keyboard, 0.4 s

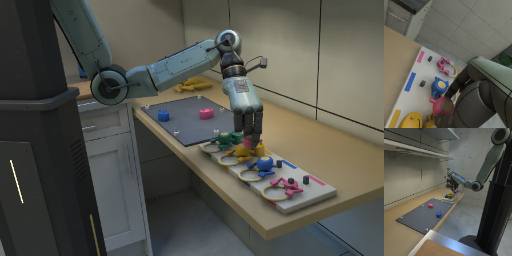R 125 401 940, 0 100 2, 16 2 -99, 21, tips 21 28 148, 22 82 150, 8 54 76, -13 52 67. Base. Camera 493, -3 36 93, 100 8 0

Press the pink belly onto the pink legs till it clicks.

> d40 s84 e28 x16
